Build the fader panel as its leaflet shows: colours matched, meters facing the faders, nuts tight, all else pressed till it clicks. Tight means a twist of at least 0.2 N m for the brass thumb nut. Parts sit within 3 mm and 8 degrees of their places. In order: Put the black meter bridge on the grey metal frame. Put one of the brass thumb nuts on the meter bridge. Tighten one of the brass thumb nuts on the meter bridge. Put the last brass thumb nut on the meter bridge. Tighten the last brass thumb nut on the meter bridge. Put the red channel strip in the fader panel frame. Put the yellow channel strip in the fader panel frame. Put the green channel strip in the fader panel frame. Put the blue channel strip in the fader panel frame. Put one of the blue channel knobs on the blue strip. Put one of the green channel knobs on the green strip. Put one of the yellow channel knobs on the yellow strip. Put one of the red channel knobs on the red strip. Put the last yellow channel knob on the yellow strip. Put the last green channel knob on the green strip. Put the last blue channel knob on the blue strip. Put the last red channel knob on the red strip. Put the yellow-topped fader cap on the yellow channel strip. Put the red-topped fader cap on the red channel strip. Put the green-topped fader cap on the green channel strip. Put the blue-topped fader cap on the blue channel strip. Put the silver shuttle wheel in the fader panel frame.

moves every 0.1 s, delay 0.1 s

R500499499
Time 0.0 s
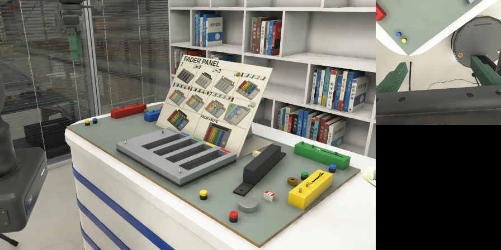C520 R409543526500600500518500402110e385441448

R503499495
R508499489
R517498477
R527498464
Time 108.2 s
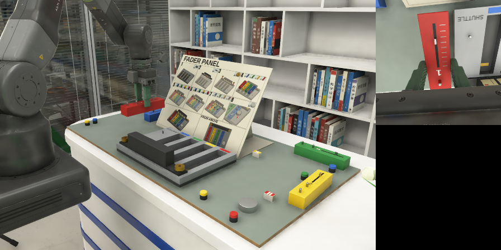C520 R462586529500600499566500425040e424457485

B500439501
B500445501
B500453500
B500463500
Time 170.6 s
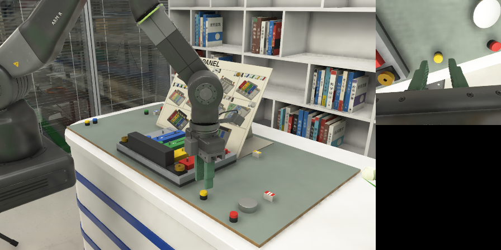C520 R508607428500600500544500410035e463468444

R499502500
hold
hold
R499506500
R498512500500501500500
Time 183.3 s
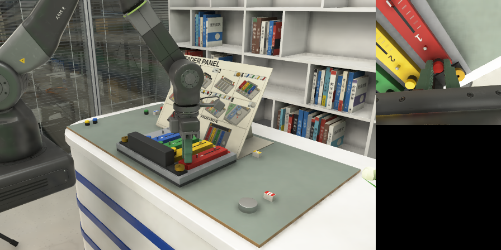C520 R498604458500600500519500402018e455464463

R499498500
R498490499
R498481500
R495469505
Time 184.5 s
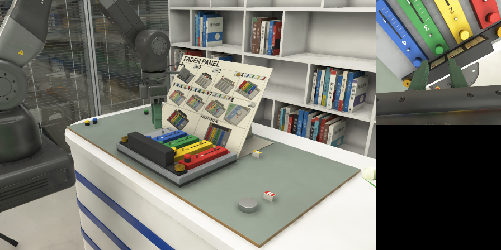C520 R471588487501600499526499403034e424449475

R453500550501496500500
R453500550501497500500
R453500550501497501500
R453500551501496501500
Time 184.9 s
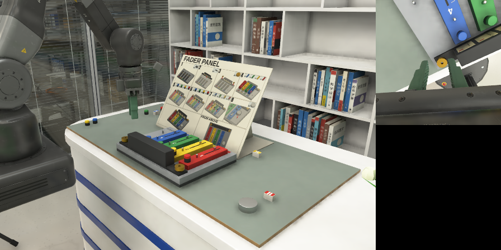C520 R453588506501600499530499405034e415448482

R453500551501496501500
R453500550501496501500
R453500550500496501500
R453500551500497501500
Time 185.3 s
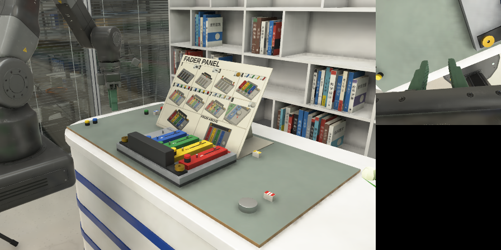C520 R433588528500600500536499407034e403449491

R454501551501497501500
R455502550501496500500
R456506547501497500500
R462517540501497501500
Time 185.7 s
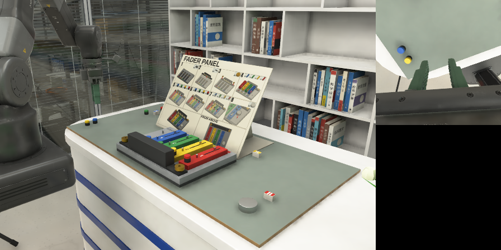C520 R413588549501600499541499409034e392453501

R471527532
R482535521501499501500
R490537511
R496531504
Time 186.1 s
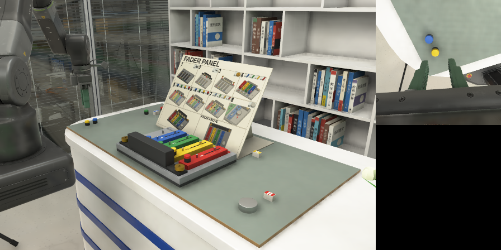C520 R399601564500600500544499410034e384466517

R499522500
R501511499
R501503499500499500500
R500499499
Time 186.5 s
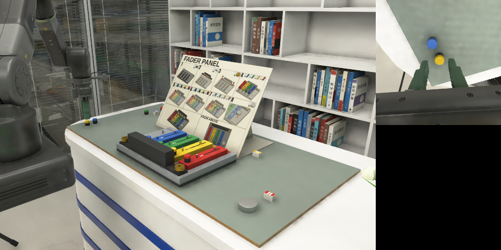C520 R399609565500600500544500410034e384470521

R500499499500500500500
R500500499
R500506498
R500512497
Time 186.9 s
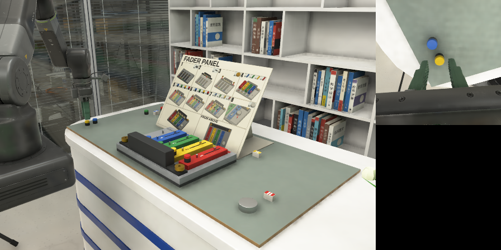C520 R399609565500600500544500410034e384470521

R500514497
R500513498
R500507499
R500502499501500500466
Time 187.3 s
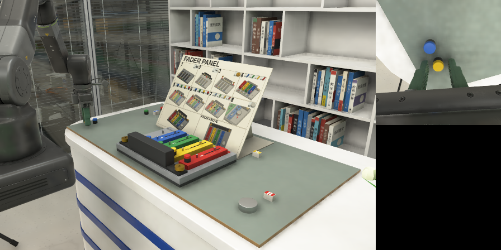C520 R399615564500600499544500410034e384473525

hold
hold
hold
hold
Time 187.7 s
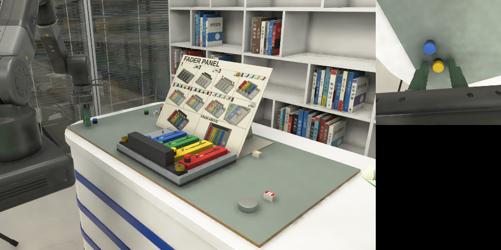C520 R399615564500600500544500410018e384474525

hold
R500498499
R500491499
R501482498
R506470494
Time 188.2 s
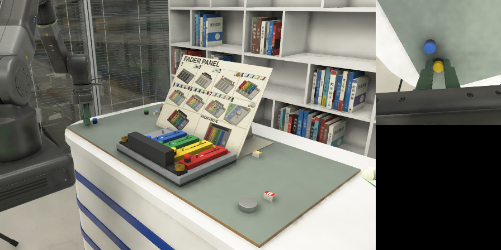C520 R399614564500600500544500410018e384473524

R513462488
R525468476
R537479464
R545489458
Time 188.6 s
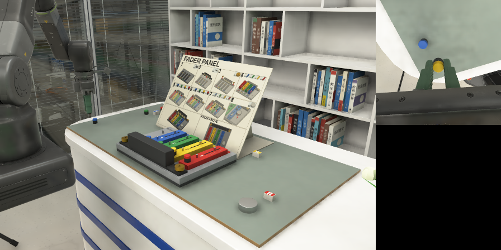C520 R405601559500600501544501410018e388462514

R548494455
R549497453
R550496454499500499500
R550496454
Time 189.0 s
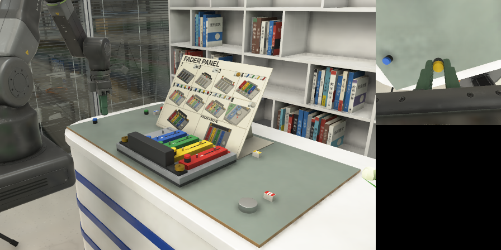C520 R425597540499600501544501410018e401457504

R549497454
R549497453
R550496453
R550496453
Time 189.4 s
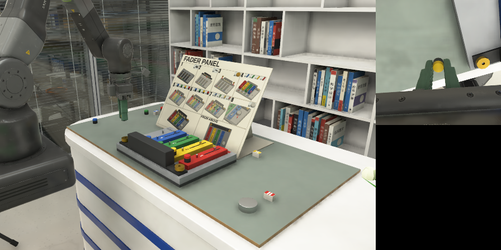C520 R446596520499600500544501410018e415454495

R549497454
R549497454
R550497453
R550497453
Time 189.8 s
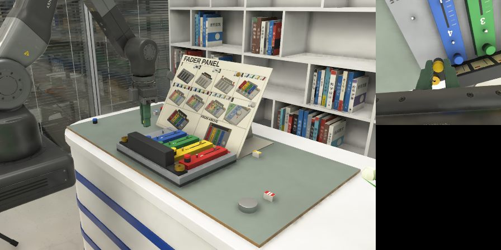C520 R468594500499600501544501410018e428454484

R549498455
R545502458
R538507464
R523513479
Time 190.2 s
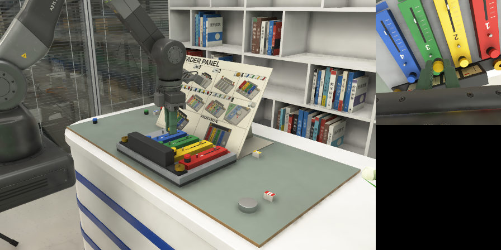C520 R491594479499600500544501410018e444458472

R508516492
R501511499
hold
hold
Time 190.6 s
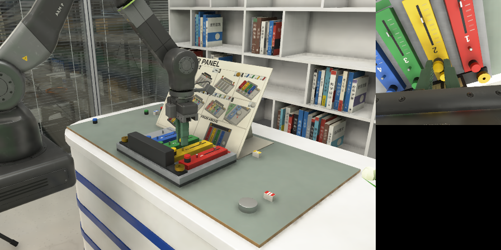C520 R495600475500600500544500410018e448461472

hold
R499500501
R499502501
R499504500
R499504500
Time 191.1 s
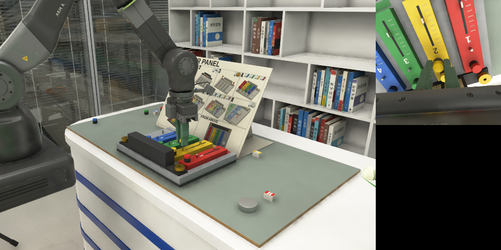C520 R495600475500600500544500410018e449462472

R499505500
R499505500
R499505500
R499507500
